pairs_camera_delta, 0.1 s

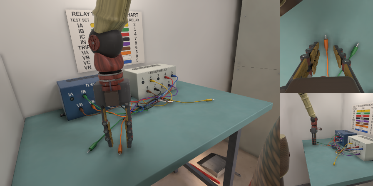R -61 138 463, 7 94 32, -99 9 -5, 42. Base. Camera 309, -7 -94 -32

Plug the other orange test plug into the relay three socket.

position x=+0 y=+11 z=+5 rotation rx=-0.3 ry=-0.4 rz=-0.4 grip=-19
